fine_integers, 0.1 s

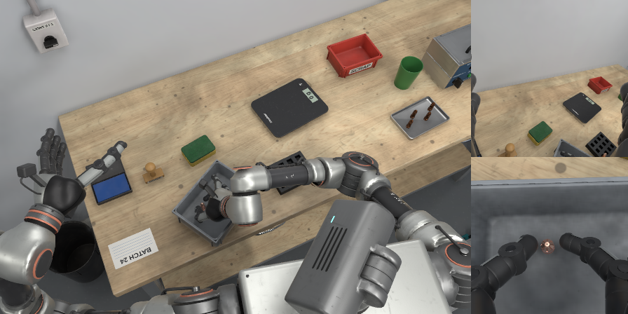R 430 225 45, 47 44 -77, 72 -70 4, 19, tips 0 -20 145, 23 82 143, 0 17 146, -23 82 143. L 403 429 478, 91 -42 -7, -39 -89 23, 126, tips 0 76 145, 23 -74 147, 0 -74 147, -23 -74 147. Base. Camera -59 213 1180, 48 -8 -87, -17 -99 0
43013,22542,4468,-25277,-10907,-9419,1883,0,-1981,14471,2303,8169,14338,0,1672,14615,-2303,8168,14338,40345,42882,47816,20099,-1963,17795,12610,0,7575,14485,2303,-7409,14653,0,-7409,14653,-2303,-7409,14653,0,0,0

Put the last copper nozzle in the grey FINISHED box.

43010,22550,4473,-25277,-10909,-9419,2518,0,-2201,14467,2303,9769,13338,0,2014,14615,-2303,9768,13338,40345,42886,47817,20100,-1963,17796,12610,0,7575,14485,2303,-7410,14652,0,-7410,14652,-2303,-7410,14652,2,-9,1
